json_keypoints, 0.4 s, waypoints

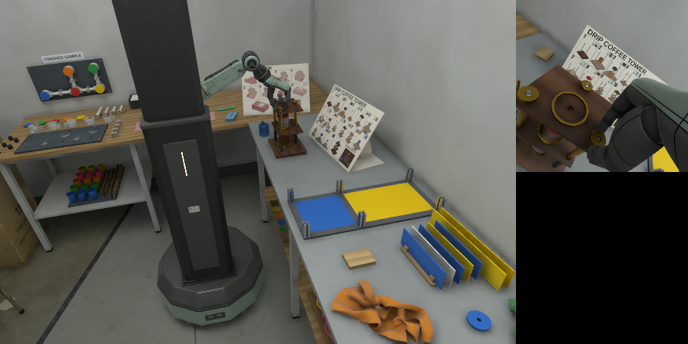R 86 -456 263, 0 0 -100, 1 -100 0, 13, tips 20 34 148, 20 77 150, 9 53 84, -13 50 74. Base. Camera -1389 -131 885, 83 -11 -54, -18 -98 -7
{"arm": {"points": [85.8, -456.0, 383.3, 86.2, -440.0, 263.3, 86.5, -472.8, 263.4], "thumb": [20.2, 33.5, 148.3], "index": [20.5, 77.3, 150.4], "middle": [8.5, 53.5, 83.6], "ring": [-13.5, 50.5, 74.3]}, "base": [0.0, 0.0, 0.000]}

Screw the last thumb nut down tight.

{"arm": {"points": [85.8, -456.0, 383.3, 86.3, -441.9, 263.3, 86.5, -470.8, 263.4], "thumb": [2.6, 38.0, 147.8], "index": [36.9, 73.3, 149.9], "middle": [8.5, 53.5, 83.2], "ring": [-13.4, 50.5, 74.0]}, "base": [0.1, 0.0, 0.000]}
